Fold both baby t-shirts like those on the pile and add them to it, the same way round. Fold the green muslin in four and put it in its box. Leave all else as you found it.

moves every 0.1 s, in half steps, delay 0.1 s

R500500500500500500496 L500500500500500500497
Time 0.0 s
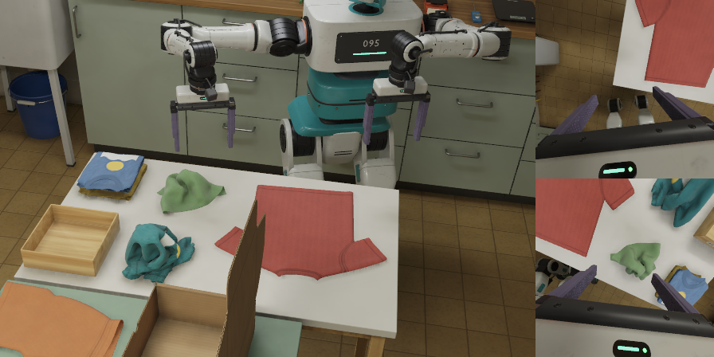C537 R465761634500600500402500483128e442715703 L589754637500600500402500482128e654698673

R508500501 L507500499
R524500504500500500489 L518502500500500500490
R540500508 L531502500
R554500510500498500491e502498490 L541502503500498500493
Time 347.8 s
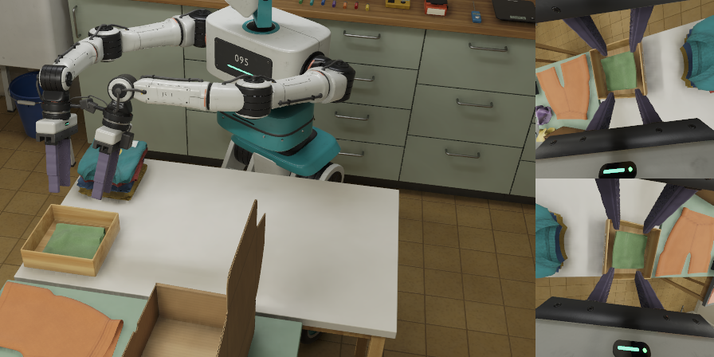C537 R381764593499593464482465408058e395714688 L407764587477592470515534593058e497705604

R527450545507504496512 L571454527510500497512
R531454547507504496500 L577458527510500497500
R532458549507504496509 L578464526510500497510
R532464549506506495500 L576472526509500495500e561478473
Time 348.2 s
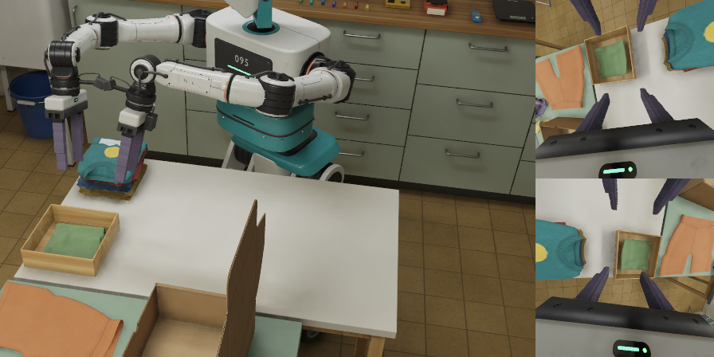C537 R387753602501595469478470407081e392709695 L423754593479595476516528595081e509699596

R535468546506506495504 L574480527507500496504e556480477
R541472547507508496500 L571484527507498496500e558488479
R547474547507508496505 L572486524507498496504e553492482
R552476548509508495500 L570488523507500496500e554494484
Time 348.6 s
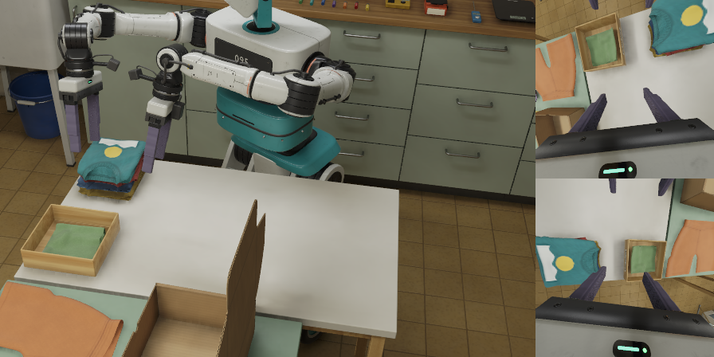C537 R395746613502596473472475407090e389705701 L439750598480596480516523596090e522695591

R558476548508510494504 L572488524507500496505
R563478549506510495500e497480521 L574490524507500496500
R567480551507508496504 L573492523507500496503
R568486548507508496500 L569494521
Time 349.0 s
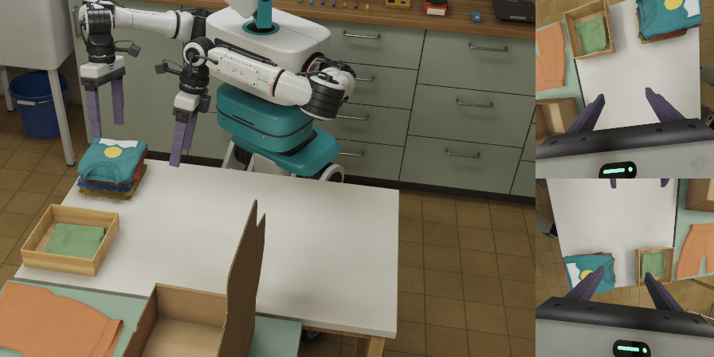C537 R408741623503597477465480409098e388701706 L455747603482597485516518597098e535694587

R562490544507508496500 L563496520505500496500
R550494536505506496500 L551498515505500496500
R539496525503504497500 L537500511
R521498513 L521500506503500497500
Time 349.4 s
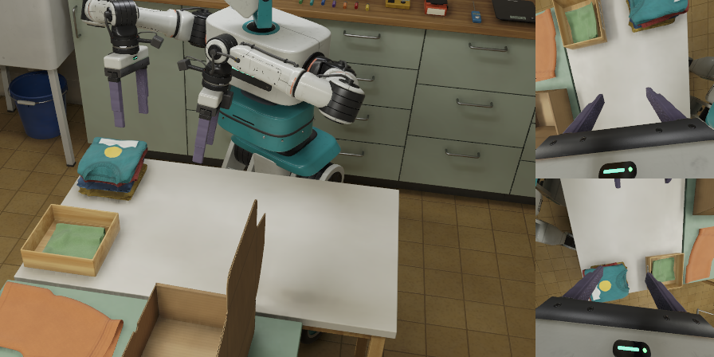C537 R421739632503598481459484410098e388699708 L468746607483598488516515598098e545695585

L507500502502500499503
R500502500502500499500
hold
R500500500
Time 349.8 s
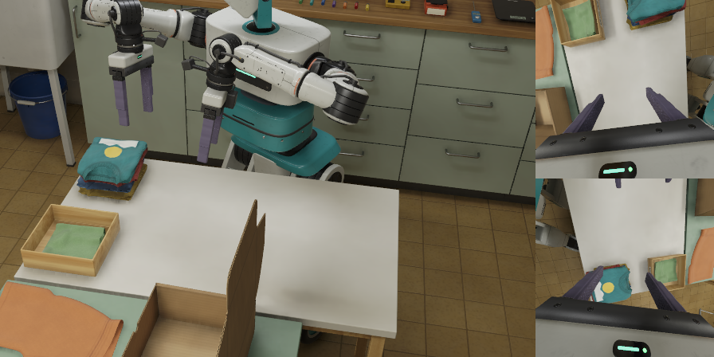C537 R423739633504598482459485410098e388698708 L469746607484598488516514598098e548695585

hold
hold
hold
hold
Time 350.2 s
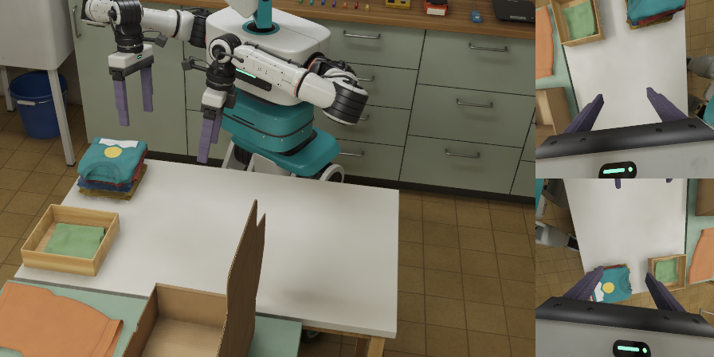C537 R423739633504598482459485410098e389698708 L469746607484598488516514598101e547695585

hold
hold
hold
hold
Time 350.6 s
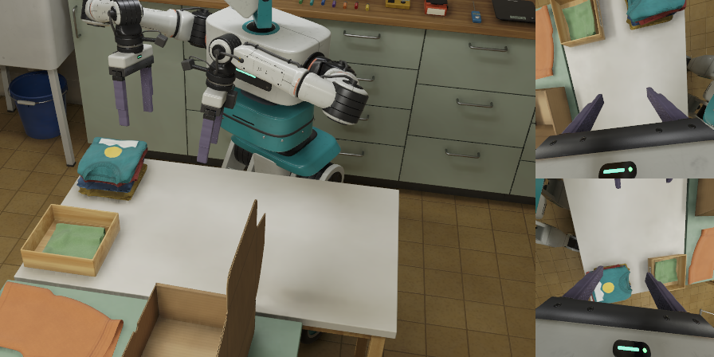C537 R423739633504598482459485410098e389698708 L469746607484598488516514598101e547695585

done
